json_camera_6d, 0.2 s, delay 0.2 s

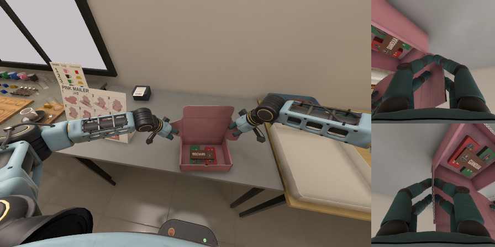R 234 32 612, -14 36 92, -89 36 -27, 0, tips 19 -6 130, 19 6 130, -19 7 130, -19 -5 130. L -69 42 657, 36 25 90, -71 -55 44, 0, tips 19 7 131, 19 -6 131, -19 -12 130, -19 7 131. Base. Camera 1479, 0 -66 -75
{"right": {"position": [0.234, 0.032, 0.612], "rotation": [0.434, 0.860, -0.268, -0.890, 0.363, -0.275], "gripper": 0.000, "thumb": [0.019, -0.006, 0.130], "index": [0.019, 0.006, 0.130], "middle": [-0.019, 0.007, 0.130], "ring": [-0.019, -0.005, 0.130]}, "left": {"position": [-0.069, 0.042, 0.657], "rotation": [-0.604, 0.797, 0.023, -0.712, -0.552, 0.435], "gripper": 0.000, "thumb": [0.019, 0.007, 0.131], "index": [0.019, -0.006, 0.131], "middle": [-0.019, -0.012, 0.130], "ring": [-0.019, 0.007, 0.131]}, "base": [0.000, 0.000, 0.000]}

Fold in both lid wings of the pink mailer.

{"right": {"position": [0.219, 0.044, 0.606], "rotation": [0.122, 0.959, -0.256, -0.992, 0.112, -0.052], "gripper": 0.000, "thumb": [0.019, 0.017, 0.115], "index": [0.019, -0.028, 0.104], "middle": [-0.019, -0.026, 0.106], "ring": [-0.019, 0.028, 0.105]}, "left": {"position": [-0.048, 0.063, 0.649], "rotation": [-0.372, 0.928, 0.002, -0.894, -0.358, 0.271], "gripper": 0.000, "thumb": [0.019, -0.004, 0.125], "index": [0.019, 0.011, 0.122], "middle": [-0.019, 0.002, 0.124], "ring": [-0.019, -0.012, 0.121]}, "base": [0.000, 0.000, 0.000]}
